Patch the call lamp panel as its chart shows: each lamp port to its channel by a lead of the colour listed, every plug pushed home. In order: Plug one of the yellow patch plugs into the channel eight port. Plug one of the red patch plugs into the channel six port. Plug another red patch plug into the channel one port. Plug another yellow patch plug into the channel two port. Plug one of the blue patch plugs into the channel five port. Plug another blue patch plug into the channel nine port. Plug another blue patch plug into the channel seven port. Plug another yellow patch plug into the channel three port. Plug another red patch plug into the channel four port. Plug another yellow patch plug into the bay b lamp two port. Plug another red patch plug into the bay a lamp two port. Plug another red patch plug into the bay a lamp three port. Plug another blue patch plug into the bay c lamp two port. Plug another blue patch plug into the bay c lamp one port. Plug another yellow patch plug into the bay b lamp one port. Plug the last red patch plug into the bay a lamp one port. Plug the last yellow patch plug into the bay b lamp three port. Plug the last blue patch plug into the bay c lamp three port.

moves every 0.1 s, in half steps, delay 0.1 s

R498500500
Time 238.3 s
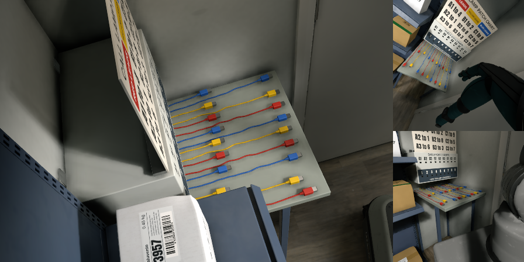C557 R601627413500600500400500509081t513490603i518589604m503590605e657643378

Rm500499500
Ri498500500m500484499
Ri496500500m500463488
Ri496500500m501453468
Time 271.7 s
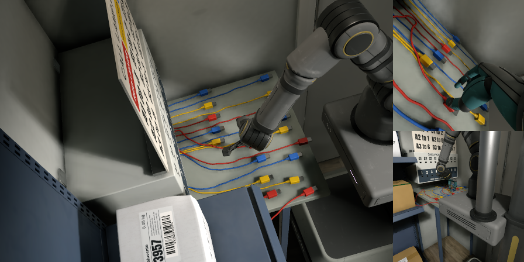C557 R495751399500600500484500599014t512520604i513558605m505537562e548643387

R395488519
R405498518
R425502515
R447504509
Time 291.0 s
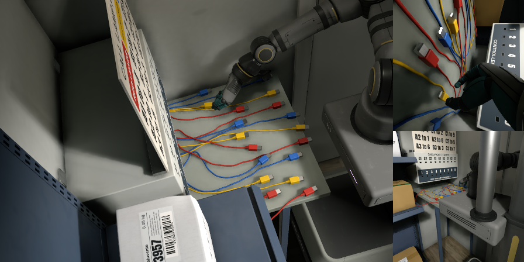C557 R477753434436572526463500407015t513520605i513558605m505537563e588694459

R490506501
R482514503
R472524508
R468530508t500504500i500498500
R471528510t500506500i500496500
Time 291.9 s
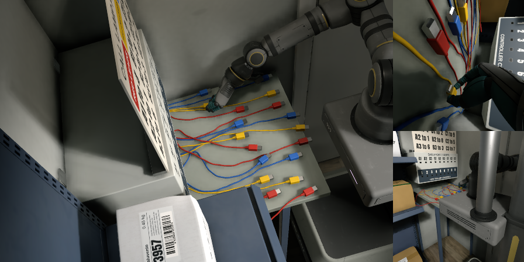C557 R471759436436572526463500407008t513525605i513554605m505537563e582699459

Rt500507499i500496499m500500499
Rt501513497i501491497m500500497
Rt502518495i502487495
Rm500500497
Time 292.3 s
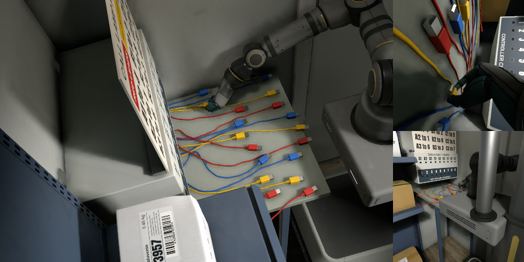C557 R470759436436572526463500407005t512526605i513552605m506537561e582699459

Rm500500497
R498498500
R502490498m500500497
R505480492
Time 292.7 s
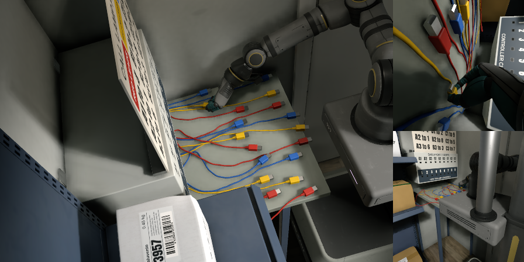C557 R470759437436572526463500407004t513528605i513551605m506537558e582699459

R517470479502496500500
R530466464502490500500m500500498
R550472441500482500500
R565482424500474500500
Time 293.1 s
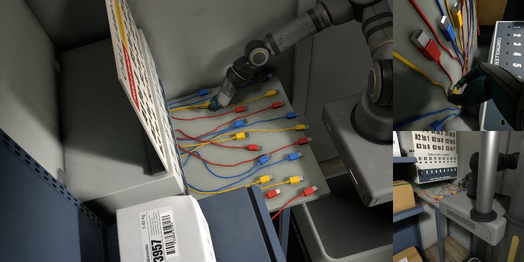C557 R473755433435572525465500406004t513528605i513552605m506537555e583696460

R569498421500472500500m500501498
R562512430500474500500e540524499
R545526449
R528532466498490500500t501511497i502490497
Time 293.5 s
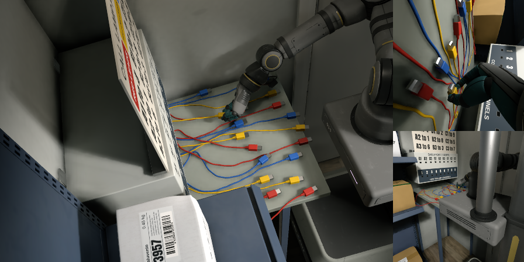C557 R483754421432572516478500402004t513528605i513552605m506538553e590696459

R515528481t500504499i500496499
R507522490t500499500i500501500m500500501
Ri500501500
Rt501498500i500502500
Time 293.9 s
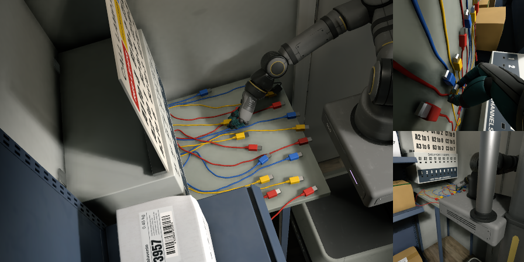C557 R486759418432572513481500402006t512527605i513553606m506538553e592699459

Rt501498500i500502500
Rt501494500i500506500m500499501
Rt500495500m500500503
Rm500499505
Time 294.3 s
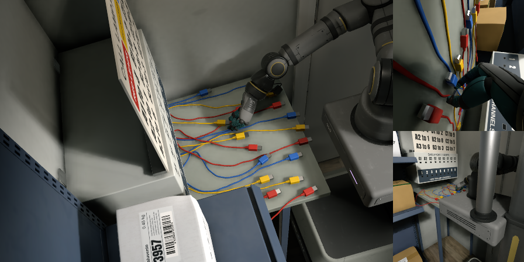C557 R486759418432572513481500402012t513523605i513557605m506538554e592699459

Ri500503500m500500505
R498500498m499500504
Rm499499504
Ri500500499m500499503
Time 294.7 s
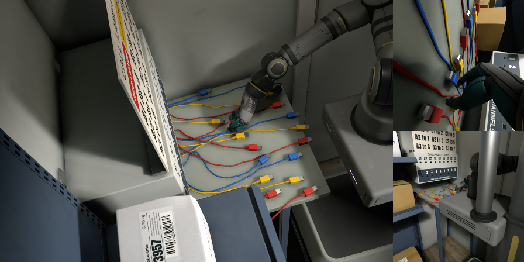C557 R486759418432572513481500402015t513521605i513560605m505537560e592699459

Ri500499500
hold
Ri499499500
hold
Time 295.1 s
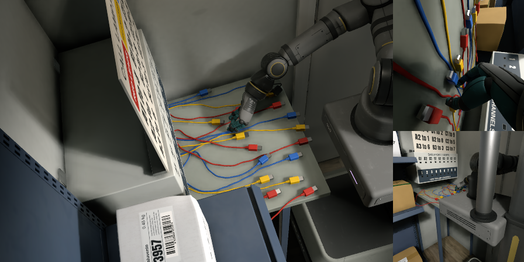C557 R486759418432572513481500402015t513520605i513559605m506536562e592699459

Ri500498500
Ri500499500
hold
hold
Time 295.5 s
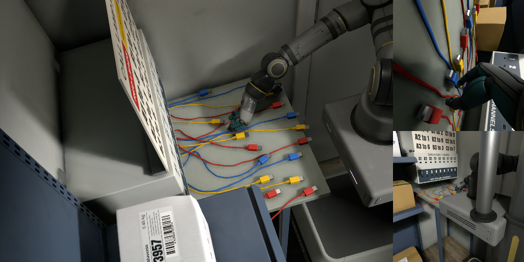C557 R486759418432572513481500402014t513520605i512558605m506536562e592699459

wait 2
R498492500
R498484500502502498500
R494470504501508492500
R488462507501516484500
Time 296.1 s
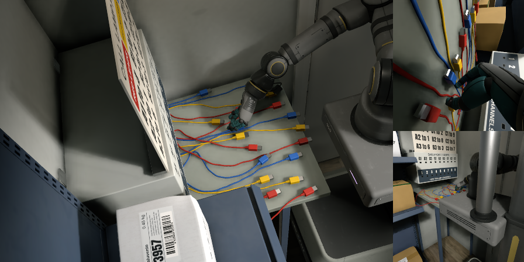C557 R486758418432572514481500402014t513520605i512558605m506536562e592698459

R481460513498530472500
R473462518500544462500
R467466522499556458500
R462468525501564456500e396336419
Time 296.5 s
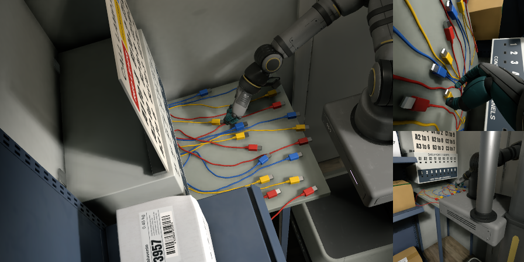C557 R484752420447582523465504406014t513520605i512558605m506536562e585682458

R460470527501572460500e397358402
R460470527504576464500e405382394
R460470529506580470500
R460470529508580475500
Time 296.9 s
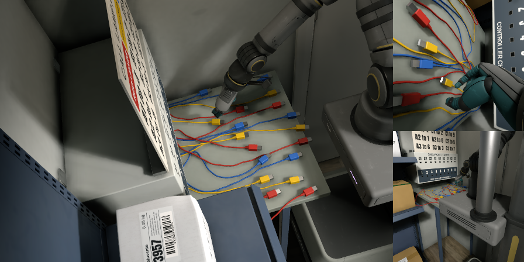C557 R479749425478590538435516425014t513520605i512558605m506536562e569659445

R460474531511582481500
R460478531511584485500
R462488533513584491500e433492432
R462496533516584497500e434508446
